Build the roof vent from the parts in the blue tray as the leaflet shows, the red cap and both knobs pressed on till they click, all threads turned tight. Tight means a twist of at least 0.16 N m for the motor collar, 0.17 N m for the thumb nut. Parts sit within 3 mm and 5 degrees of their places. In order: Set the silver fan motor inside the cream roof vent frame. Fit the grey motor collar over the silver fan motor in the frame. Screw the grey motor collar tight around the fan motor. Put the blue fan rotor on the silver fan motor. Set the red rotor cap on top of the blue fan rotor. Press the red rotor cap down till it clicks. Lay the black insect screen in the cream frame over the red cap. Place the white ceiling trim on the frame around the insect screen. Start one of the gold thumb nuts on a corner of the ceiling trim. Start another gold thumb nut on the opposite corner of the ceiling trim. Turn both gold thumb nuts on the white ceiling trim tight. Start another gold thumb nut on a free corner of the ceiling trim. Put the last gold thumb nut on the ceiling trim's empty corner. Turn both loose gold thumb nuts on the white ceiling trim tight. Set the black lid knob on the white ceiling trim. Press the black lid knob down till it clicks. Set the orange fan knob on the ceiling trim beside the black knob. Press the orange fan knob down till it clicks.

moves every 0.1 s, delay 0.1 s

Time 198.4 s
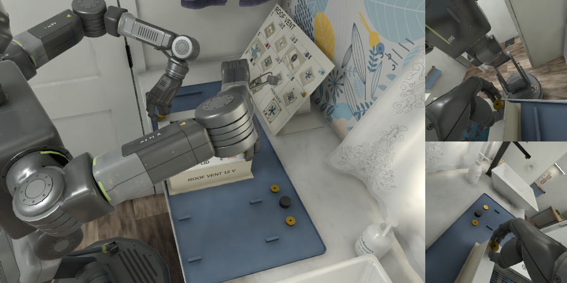C547 R524677408500600500524500403022t514528624i524564625m506567625r490543556l478542551e503605361 L459677446500600500569500573022t514472624i524434625m506435625r490457556l478458551e409617488

Rt501496500r500500503
Ri500503500r500499504l501498505 Lm500497500r500501501l500500501
Rr500497505l501499503 Lt501501500i500499500r500502504l501502503
R499498499500497500500r500497504l501499506 L499499499500497500500t501501500i500499500r500501503l500501503
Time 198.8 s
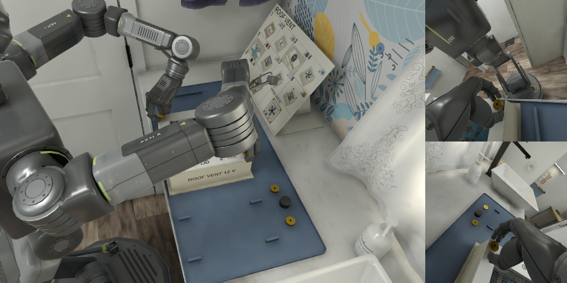C547 R524677408500600500524500403030t515525624i524569625m506570625r490541561l478540555e503605361 L459677446500600500569500573027t514474624i524432625m506432625r490458557l478459552e409617488

R499497499500485500500r500498504 L499497499500485500500i500499500r500501506l501502505
R499496499500470500500r500500502 L499496500500470500500l500501503
R498495499500456500500r500500502e502482479 L498495500500456499500t500501500m500499500l500500503e466496520
R498494499500448500500r500501502l500500501e503481471 L498495500500447499500r500500502l500500502e457492522
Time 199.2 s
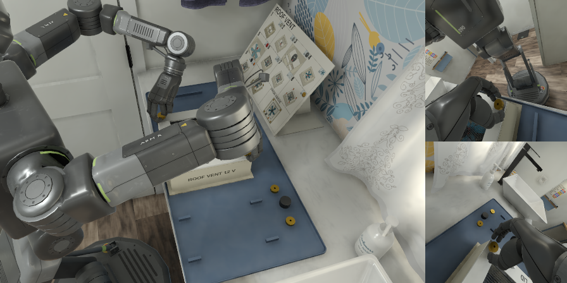C547 R524676408500600500558500419030t515524624i524569625m506570625r490539564l479539559e504601355 L460676446500600501537500593029t515475624i524431625m506431625r490459563l478461557e401617493

R498495499500443500500e504484464 L498495500500443500500r500500502e453490520
R499498499500443500500e505490458 L498498500499443500500l501500501e455488516
R499499499500448500500 L499499499499447499500r500500501l501500501
R500500499500452500500 L500499498500452499500r500501501e471475504
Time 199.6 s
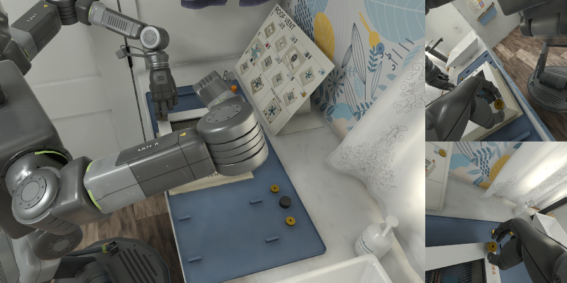C547 R523675408500600500599500484030t515524624i524569625m506570625r490540566l478539559e505596339 L459675447500600500460500592030t515475624i524431625m506430625r490459565l479461559e383612499

R500499499500458500500 L500499498500457500500e482467498
R500499498500465500500 L500498499500464500500
R499499498501470500500e503514467 L499498499499470500500e496466491
R500499499501472500500 L499499499499472500500e500472491
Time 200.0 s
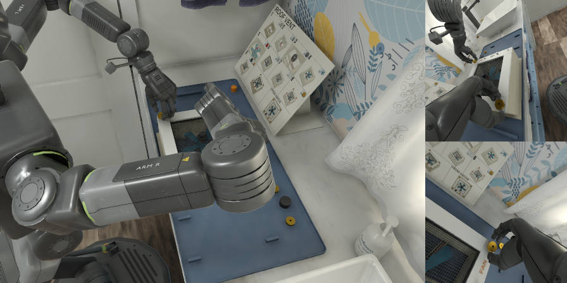C547 R524675408500600500593500536030t515524624i524569625m506570625r490540566l478539559e506598325 L459675446500600500420500560030t515475624i524431625m506430625r490460566l479461559e378599498

R500499499500472500500 L498499499500472500500e500487495
R500499499500471500500 L498500498500471500500e498507503
R499499500500470500500 L499499500500469500500e500521507
R499499499500469500500 L500499501500468500500e505528507
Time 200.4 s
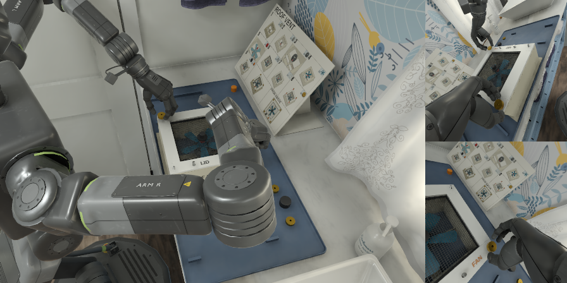C547 R524675408500600500571500570030t515524624i524569625m506570625r490540566l478539559e506601315 L459675446499600500403499523030t515476624i524431625m506430625r490460566l479461559e378599498

R499499499500468500500 L500498501500467499500e510524504
R500499499500468500500 L500498500500467499500
R500499500500467500500 L500499499500466500500
R500499499500467500500e503518495 L500499499500466500500
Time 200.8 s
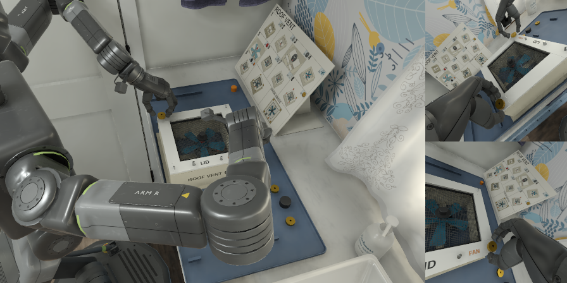C547 R524675408500600499533500594030t515524624i524569625m506570625r490540566l478539559e505603311 L459675446500600499403500477030t515475624i524431625m506430625r490460566l479461559e384605498

R499499499500466500500 L500499499500466500500
R499499499500464500500 L499499499500465500500
R499499500500464500500 L499500499500465501500e536497483
R498499500500459500500 L499499500500460501500
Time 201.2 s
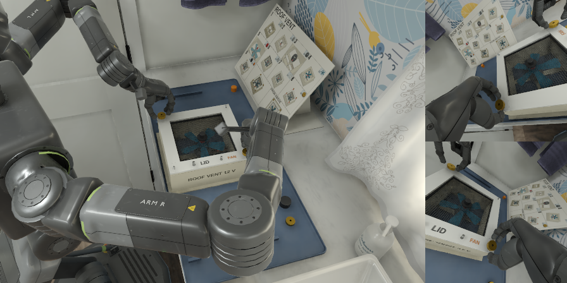C547 R524675407500600499485501599030t515524624i524569625m506570625r490540566l478539559e507612312 L459675446500600499425499433030t515476624i524431625m506430625r490460566l479461559e397605493

R498499500500453500500 L499499500501453500500
R498499501500447500500e508513541 L498500500501447500500e543494468
R499499501500443500500 L499500500500444501500e538473461
R499499501500441500500 L499499501500442501500e531472462
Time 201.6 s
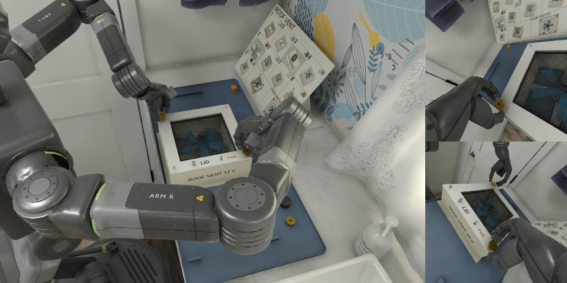C547 R524675407500600500424500565030t515524624i524569625m506570625r490540566l478539559e510618327 L459675446500600500487500401030t515476624i524431625m506430625r490460566l479461559e414601481

R498501501500441500500 L499500500500441500500
R498502501500447499500 L498503499500448500500e519491475
R498502501499459499500 L498504500500460501500e515458457
R498501500499468499500 L499501501500469500500e511442444
